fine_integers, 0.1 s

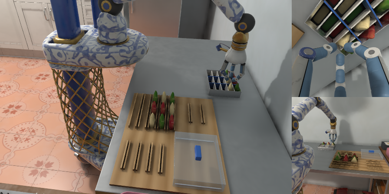R 630 -117 93, 3 5 -100, 96 29 5, 16, tips 0 -16 147, 14 8 147, -14 8 146. Base. Camera 354 -1044 629, -10 80 -60, 99 13 2
62979,-11733,9338,-18638,-25227,-994,1607,0,-1578,14693,1432,841,14685,-1378,757,14643,0,0,0

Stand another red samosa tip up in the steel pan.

58866,-14202,10211,-18535,-25293,-789,1983,0,-1851,14610,1525,934,14603,-1558,946,14643,-10,-13,0
